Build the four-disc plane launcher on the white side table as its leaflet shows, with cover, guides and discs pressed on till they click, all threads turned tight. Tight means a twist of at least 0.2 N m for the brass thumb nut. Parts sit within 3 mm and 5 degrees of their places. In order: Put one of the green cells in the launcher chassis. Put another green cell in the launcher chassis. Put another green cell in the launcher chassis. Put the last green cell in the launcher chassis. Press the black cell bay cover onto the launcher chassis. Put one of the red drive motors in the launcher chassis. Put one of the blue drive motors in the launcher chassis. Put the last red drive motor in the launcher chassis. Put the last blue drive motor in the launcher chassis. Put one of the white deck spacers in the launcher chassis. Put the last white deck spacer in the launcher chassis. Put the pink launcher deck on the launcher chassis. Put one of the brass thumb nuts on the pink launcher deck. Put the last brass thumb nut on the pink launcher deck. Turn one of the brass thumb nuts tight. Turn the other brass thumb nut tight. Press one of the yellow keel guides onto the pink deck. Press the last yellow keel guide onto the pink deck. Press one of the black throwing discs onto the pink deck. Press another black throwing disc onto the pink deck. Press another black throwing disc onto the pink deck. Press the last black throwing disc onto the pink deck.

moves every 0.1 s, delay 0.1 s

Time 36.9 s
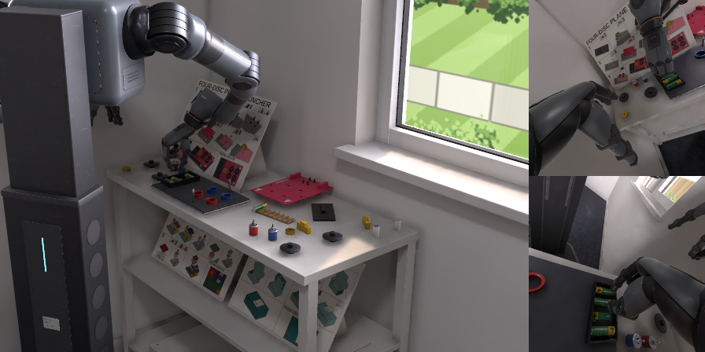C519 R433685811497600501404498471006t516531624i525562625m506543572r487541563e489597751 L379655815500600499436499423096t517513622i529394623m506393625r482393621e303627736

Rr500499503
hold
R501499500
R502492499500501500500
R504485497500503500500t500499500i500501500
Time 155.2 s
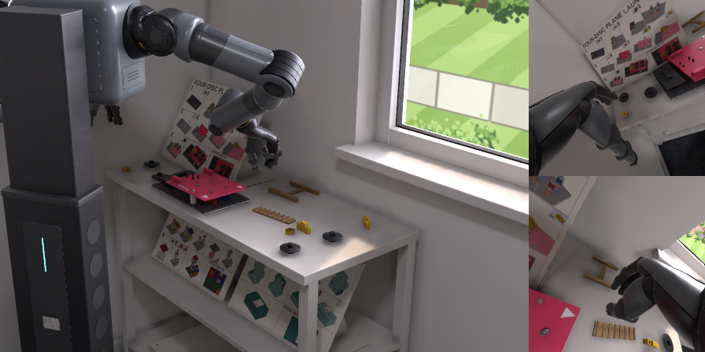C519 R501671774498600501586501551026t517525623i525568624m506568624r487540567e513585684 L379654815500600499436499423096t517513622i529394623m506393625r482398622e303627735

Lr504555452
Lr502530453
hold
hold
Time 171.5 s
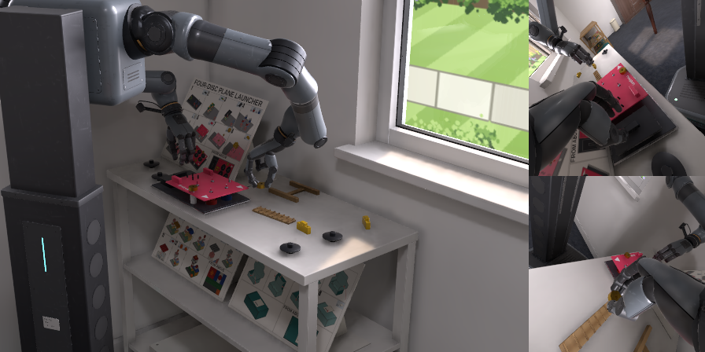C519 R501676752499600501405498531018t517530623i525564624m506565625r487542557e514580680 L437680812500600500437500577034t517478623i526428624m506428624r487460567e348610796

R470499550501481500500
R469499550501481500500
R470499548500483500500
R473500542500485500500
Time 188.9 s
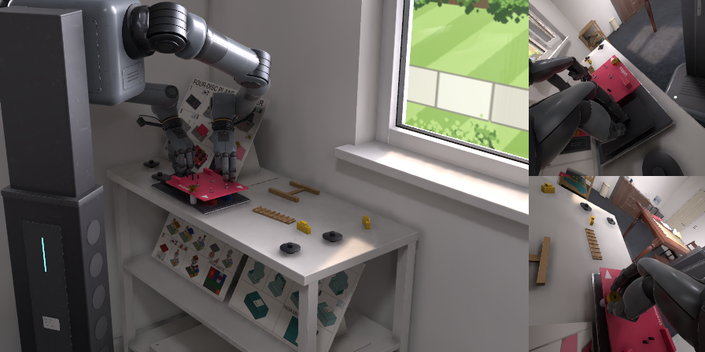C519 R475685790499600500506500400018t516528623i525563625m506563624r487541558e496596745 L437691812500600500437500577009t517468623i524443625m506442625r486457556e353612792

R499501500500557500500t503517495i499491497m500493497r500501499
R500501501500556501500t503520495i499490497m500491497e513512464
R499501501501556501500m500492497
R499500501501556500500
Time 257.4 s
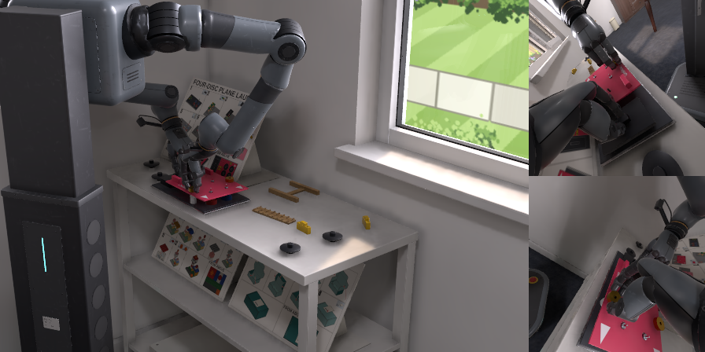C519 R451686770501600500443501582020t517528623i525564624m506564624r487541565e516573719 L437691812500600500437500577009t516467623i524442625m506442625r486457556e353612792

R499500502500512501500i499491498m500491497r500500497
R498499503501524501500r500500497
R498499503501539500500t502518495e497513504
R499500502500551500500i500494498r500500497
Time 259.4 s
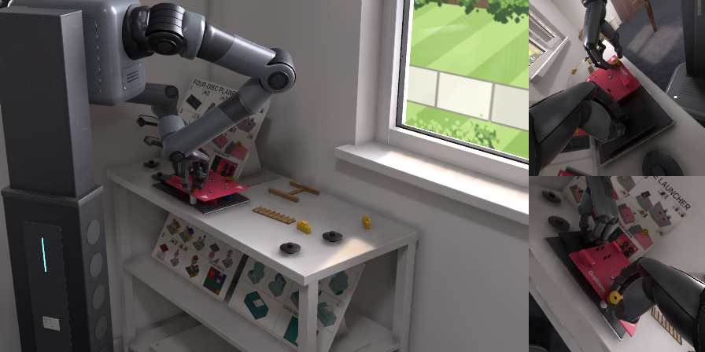C519 R450686770500600500542500591027t516524623i525567624m506568625r487541559e510591721 L437691812500600500437500577009t516467623i524442625m506442625r486457556e353612793

R500500501499443501500t501500500r500499506e512460495
R500500501499443501500r500500504
R500499501499446501500r500500503
R499500501499449501500
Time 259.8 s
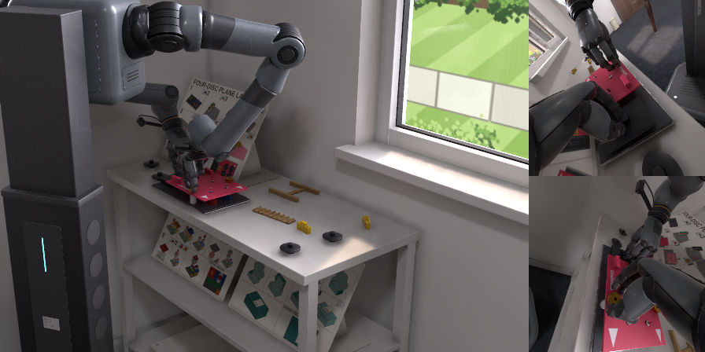C519 R450686770501600501461500592028t517524623i525569624m506569625r487540565e516575720 L437691812500600500437500577009t516467623i524442625m506442625r486457556e354612792

R501501501499450501500
R503501500499449500500t499502500
R505500501499448500500e496519500
R501499502499446501500
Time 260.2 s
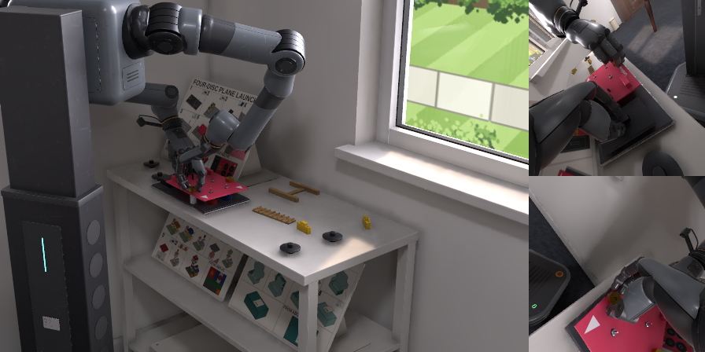C519 R450686770500600501413500549029t517524623i525569624m506569625r487540567e516579713 L437691812500600500437500577009t516467623i524442625m506442625r486457556e353612792

R499499504499444501500
R499500503499443500500
R500500502499450500500i500496500m500495500
R500500502499461500500t500501500
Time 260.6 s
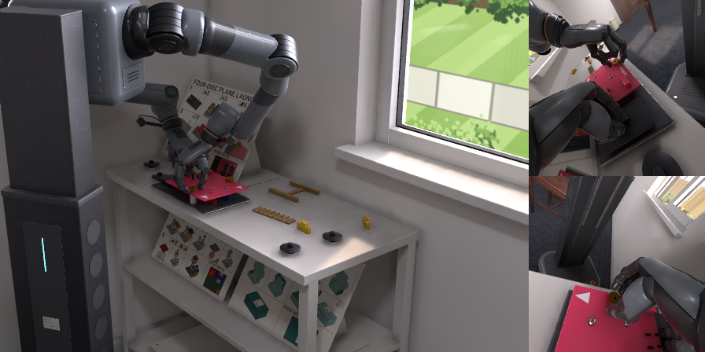C519 R450686770499600501408500461028t516524624i525569624m506569625r487540567e512583726 L437691812500600500437500577009t516467623i524442625m506442625r486457556e353612792

R499500501499475500500m500495500
R500500501499489500500i500496500m500497500
Rt501506499i500499500m500498499
Rt501514497i500496499m500495498r500500497
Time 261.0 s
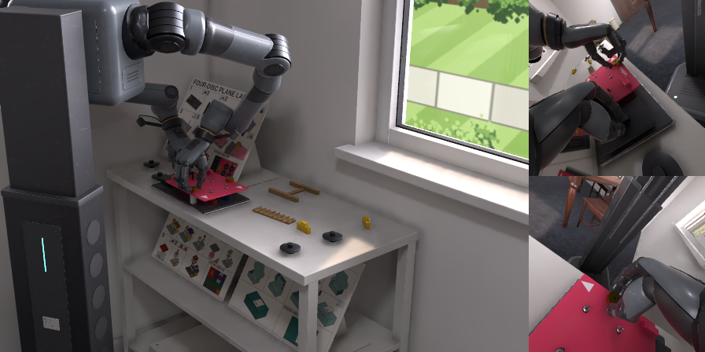C519 R450686770498600500424499435022t516525624i525564624m506563625r487540567e508584735 L437691812500600500437500577009t516467623i524442625m506442625r486457556e353612792

Rt501515496i500495498m500495497
R499500501500506500500t501510497m500496498r500500497
R499500501500517500500t501511497m500495498r500500497
R499500501500531500500t502513496i500494498r500500497
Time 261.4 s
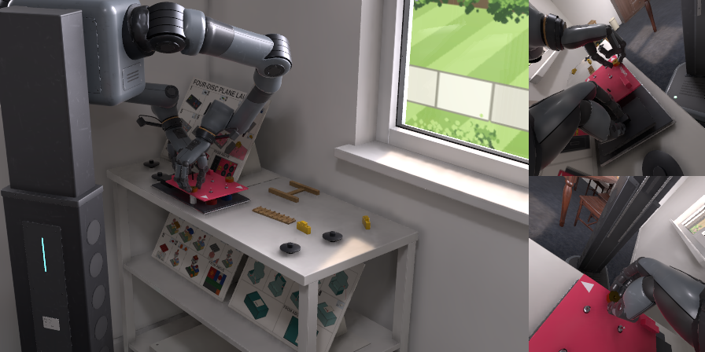C519 R450686770499600500420499440018t516528623i525564624m506561623r487540563e508584734 L437691812500600500437500577009t516467623i524442625m506442625r486457556e353612792

R499500501500545500500t502514496i499493498r500500497
R499500502500554500500t502516496m500495498r500500497
R499500501501556500500t502517495i499492498
R499500501501553500500r500501497
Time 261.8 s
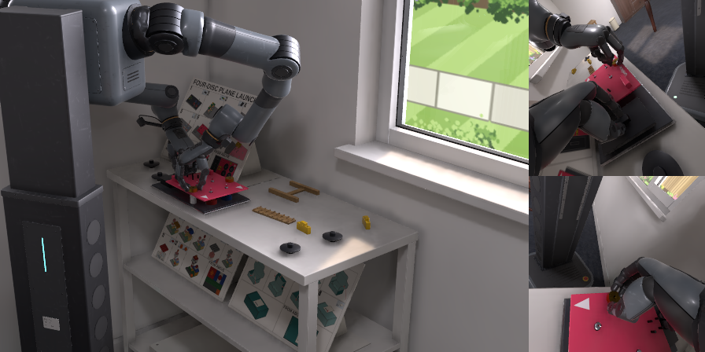C519 R450686770500600500400500504018t516528623i525564624m506560623r487540560e514583721 L437691812500600500437500577009t516467623i524442625m506442625r486457556e353612793

R499500501501546500500
R499500502501541500500
R498499502501540501500r500501499e501479518
R498499502501542501500
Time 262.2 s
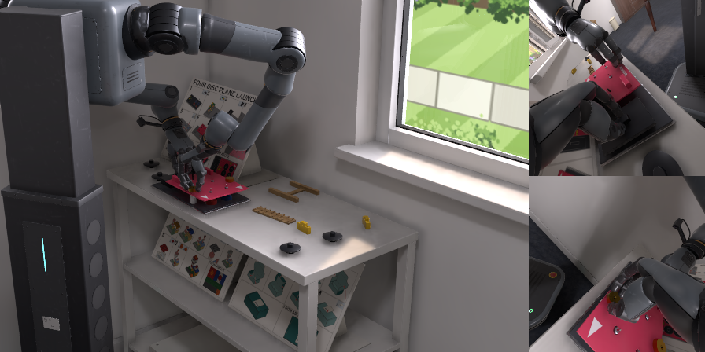C519 R450686770500600500424500565018t515527623i525563624m506560623r487541557e517577714 L437691812500600500437500577009t516467623i524442625m506442625r486457556e353612793

R499500502500544500500t504519495i500494498r500502499
R499500502500549499500
R499500501500553499500e493525506
R499500501500556499500
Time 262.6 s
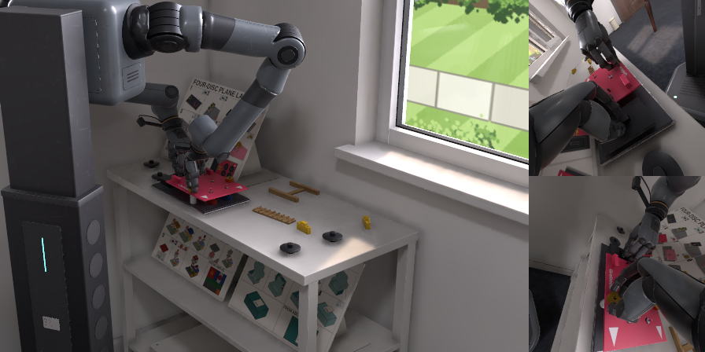C519 R451686770499600500483500599017t515528623i525563624m506560623r486543556e516576720 L437691812500600500437500577009t516467623i524442625m506442625r486457556e353612792

R499500501500556499500e486540508
R499500501500557499500
R499500501500557499500e477545508
R499500502500556499500
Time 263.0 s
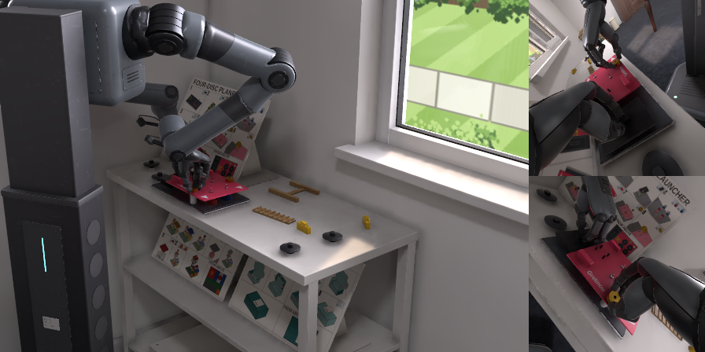C519 R451687770498600499562502578017t515529623i525564624m506561624r486543556e511591722 L437691812500600500437500577009t516467623i524442625m506442625r486457556e353612793

R499500501500555498500t503513496i499494498m500495498e472541503
R499500501500545498500t501504499i500498499m500498499
R499500501500531499500t500499500i500501500m500501500
R499500501500508500500t500498500i500501500m500501500
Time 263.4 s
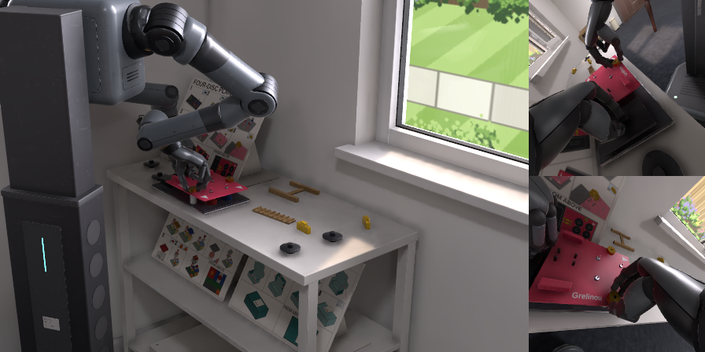C519 R450687770499600499598501518018t515528623i525565624m506562624r486543556e500607723 L437691812500600500437500577009t516467623i524442625m506442625r486457556e354612792

R500500502500486500500t501498500i500502500m500501500e507490504 Lt503482494i500510497
R500500502500468500500t501497500i500502500m500502500
R500500502500458500500i500502500e521471503
R500500501500454500500t500499500i500501500
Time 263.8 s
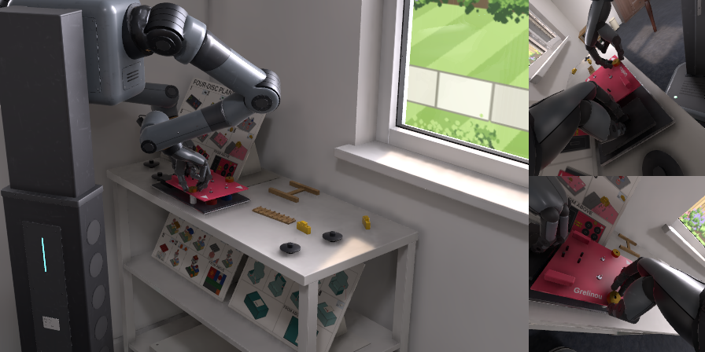C519 R450686770499600500590501543024t515525623i525567624m506565624r486543556e502605723 L437691812500600500437500577009t517467623i524443625m506442625r486457556e354612792

R500500501499454501500t501503501i500499501r501497511e521465497
R500501500499462501500t501505501i500497501m500501501
R500501500500473501500i500496500
R501501501500486500500t501502499i500499499m500500501
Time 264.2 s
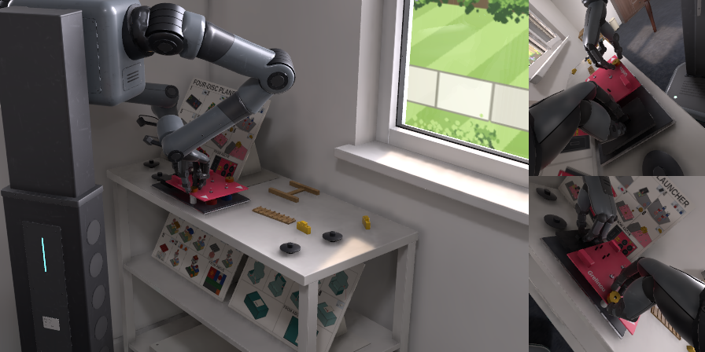C519 R450687770500600499550501587022t516527624i525566625m506566625r487540566e510592722 L437691812500600500437500577009t517467623i524443625m506442625r486457556e353612793

R501500501500495500500t501506498i500497499m500497499r500500499
Rt501513496i500494498m500493497r500500497
Rt502519494i499491498m500491496
R501500501500502501500t501515496i499493498m500494498r500500497e499499503
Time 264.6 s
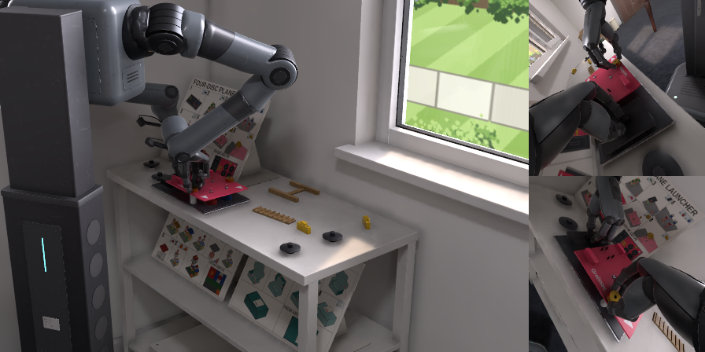C519 R450687770500600499542500591019t517529623i525565624m506564624r487540566e511589721 L437691812500600500437500577009t517467623i524443625m506442625r486457556e353612793

R500500502500510500500t501512497m500496499r500500497e497505504
R500500502500520500500t501513496m500496498r500500497
R500500502500532500500t502516496i499493498m500495498r500500497e487524504
R500500502500541500500t504518495i499492498m500493497r500500497
